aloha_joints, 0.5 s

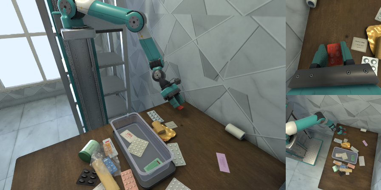R joints -49 95 66 29 -24 -144, 713 272 86, 76 20 -62, 25 -97 0, 36. Torso joints 904. Camera 1190 -208 529, -75 41 -51, 49 87 -1
[-0.855, 1.661, 1.155, 0.507, -0.423, -2.513, 0.39, 0.904]

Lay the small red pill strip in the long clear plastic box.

[-0.661, 1.485, 1.418, 0.461, -0.543, -2.553, 0.35, 0.904]
